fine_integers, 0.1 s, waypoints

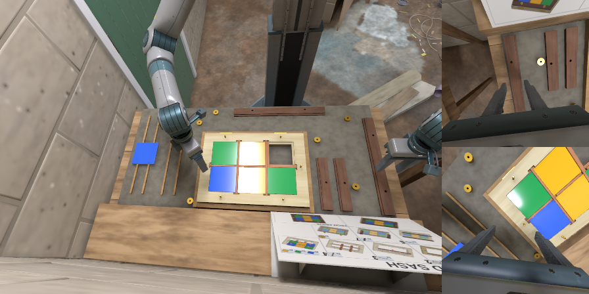R 539 -389 106, 0 1 -100, 78 63 0, 110. L 562 270 92, 0 0 -100, -1 -100 0, 49. Base. Camera 880 -162 881, -44 -15 -89, -8 99 -13
53921,-38935,10593,-13544,-28315,-99,11017,56161,26994,9203,-31405,148,-1,4882,0,0,0

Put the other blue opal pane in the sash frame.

51326,-52438,9966,-18576,-25314,-59,11017,56169,27020,9197,-31428,15,-91,4882,-33,15,2
